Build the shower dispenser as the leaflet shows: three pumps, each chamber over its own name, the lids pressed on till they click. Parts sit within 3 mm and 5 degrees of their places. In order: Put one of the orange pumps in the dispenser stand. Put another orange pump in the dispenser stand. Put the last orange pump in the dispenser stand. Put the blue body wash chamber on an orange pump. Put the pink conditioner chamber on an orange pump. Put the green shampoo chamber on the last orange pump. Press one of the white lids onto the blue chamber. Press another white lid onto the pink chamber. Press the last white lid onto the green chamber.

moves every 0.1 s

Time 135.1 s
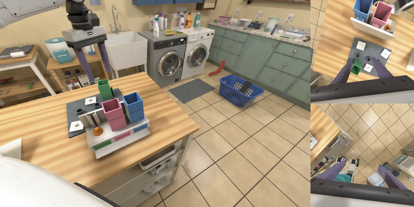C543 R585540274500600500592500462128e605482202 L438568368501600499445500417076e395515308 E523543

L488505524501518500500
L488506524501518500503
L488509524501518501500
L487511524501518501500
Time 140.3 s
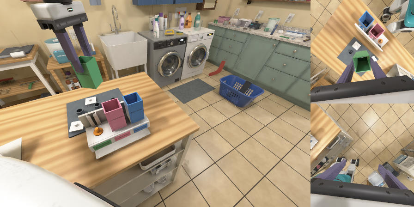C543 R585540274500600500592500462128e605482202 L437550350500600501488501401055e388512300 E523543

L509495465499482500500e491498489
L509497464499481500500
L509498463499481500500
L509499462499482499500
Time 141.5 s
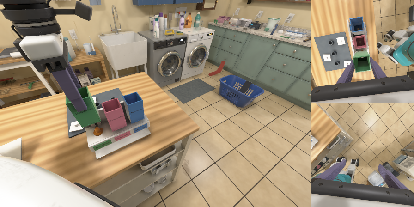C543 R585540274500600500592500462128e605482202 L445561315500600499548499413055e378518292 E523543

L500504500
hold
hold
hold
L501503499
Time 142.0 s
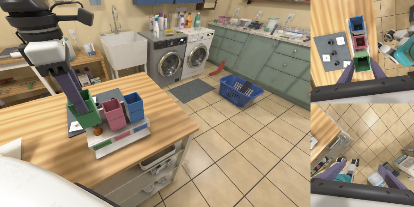C543 R585540274500600500592500462128e605482202 L445562315500600500549500413055e378519292 E523543

L501506499
L500507500
L500508500
L500510500
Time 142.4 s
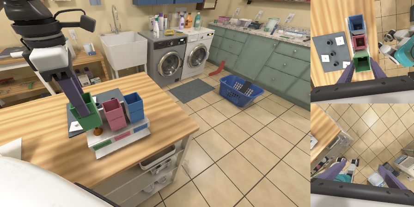C543 R585540274500600500592500462128e605482202 L445565315500600500549500413055e378520292 E523543

L500512500
L500516500
L500518500
L500517500
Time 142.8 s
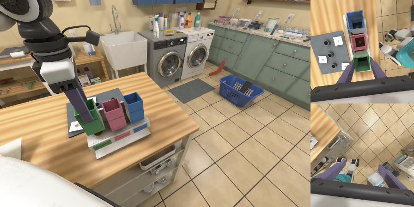C543 R585540274500600500592500462128e605482202 L445572315500600499549500413055e377523291 E523543

L500514500
L500512500
L500510500
hold
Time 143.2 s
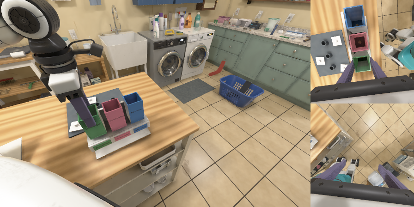C543 R585540274500600500592500462128e605482202 L445578315500600500549500413055e376526291 E523543

L500501500
hold
hold
L500500500500500500513
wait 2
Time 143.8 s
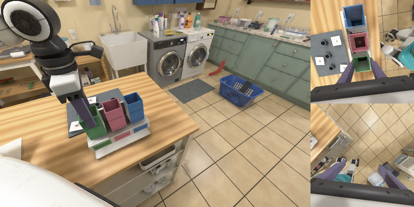C543 R585540274500600500592500462128e605482202 L445578315500600500549500413061e376526291 E523543

hold
hold
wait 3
L500492500
L500484500
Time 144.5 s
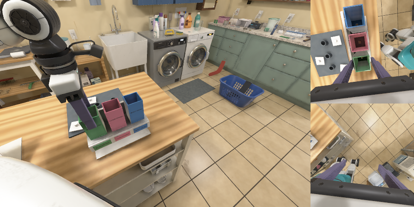C543 R585540274500600500592500462128e605482202 L445578315500600499549499413068e376526291 E523543

L500477501
L501475506
L502480520e509483506
L503488535500500500491e513482510
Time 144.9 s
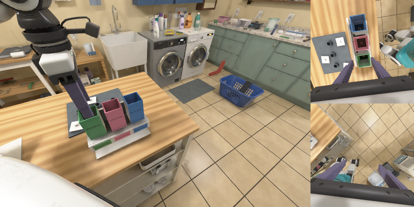C543 R585540274500600500592500461128e605482202 L445567319500600499549499413068e378520293 E523543

L504497545e515484513
L505504548500500500479
L504511548
L504517547501500500485
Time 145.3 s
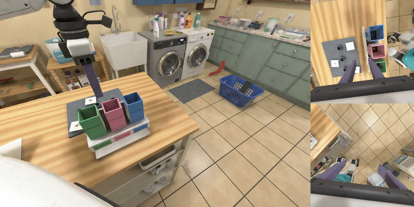C543 R585540274500600500592500462128e605482202 L447567337500600498549498413047e386514300 E523543

L504525544
L504532539502500500500e515502515
L503540531e512506513
L502544523e508510511
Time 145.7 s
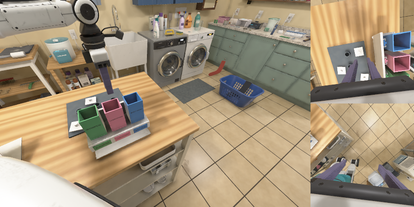C543 R585540274500600500592500462128e605482202 L449581357500600499548499413036e393515307 E523543

L501547514e503518509
L500546508501500500497e501519507
L499536504e500514504
L500524501
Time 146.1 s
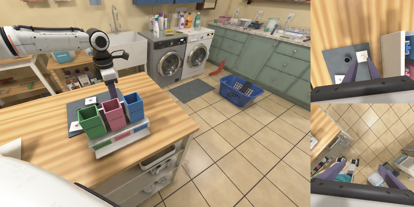C543 R585540274500600500592500462128e605482202 L449599361500600499549500413033e395522311 E523543

L500513499
hold
L500501500
hold
hold
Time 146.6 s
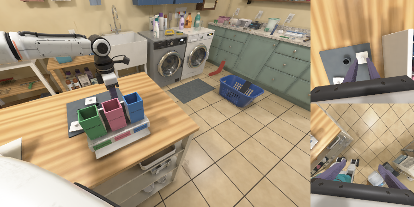C543 R585540274500600500592500462128e605482202 L449603361500600500549500413033e395523311 E523543

hold
L500505499
L500511499501500500500
L500518499
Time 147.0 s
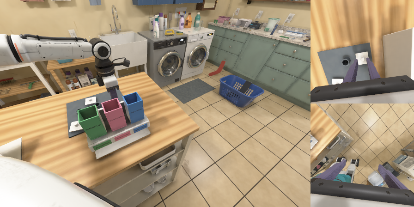C543 R585540274500600500592500462128e605482202 L449606361500600501549501413033e395524311 E523543

L500521499
L500517500
L501511501
L501505500
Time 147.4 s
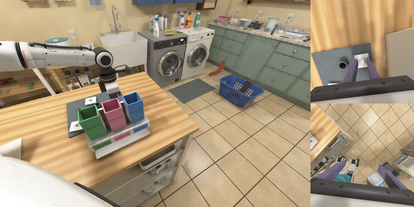C543 R585540274500600500592500462128e605482202 L449613361500600500549500413033e395526312 E523543

L500501500
hold
L500500500500500500474
hold
hold
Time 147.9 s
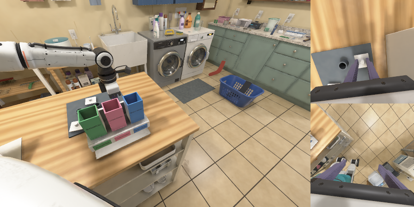C543 R585540274500600500592500462128e605482202 L449613361500600501549500413018e395526312 E523543

hold
hold
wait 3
L500492500
L500482500
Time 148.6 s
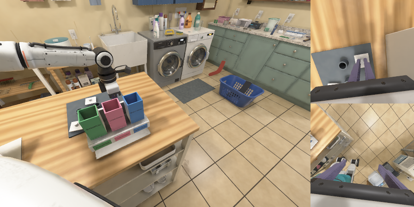C543 R585540274500600500592500462128e605482202 L449612361500600501549501413014e395526312 E523543

L501468499e498488496
L501458498e499486496
L503452497e500485496
L505452495e501485496
